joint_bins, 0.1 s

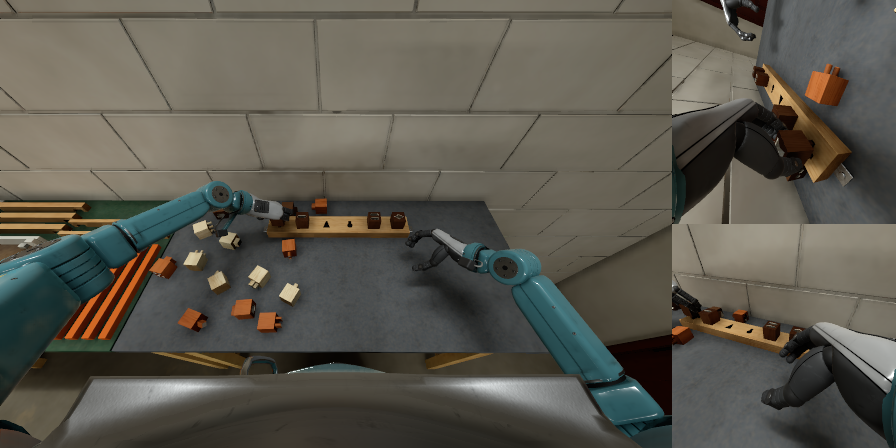R joints -5 35 -6 110 57 -48 22, 413 -215 103, 1 62 -78, 100 0 1, 59, tips 15 10 125, 21 83 125, 4 84 125. L joints 55 37 -71 67 99 -36 -93, 572 189 74, 50 0 -87, 1 100 1, 34, tips 15 -22 124, 21 -71 125, 4 -71 125. Torso joints 432. Base. Camera 107 0 641, 61 0 -79, 0 -100 0

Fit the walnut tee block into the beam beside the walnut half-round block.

128 128 128 128 128 128 128 158 128 128 128 128 128 128 128 128 128 127 127 128 126 128 128 126 51 128 128 128 128 128 128 128 128 128 128 128 128 128
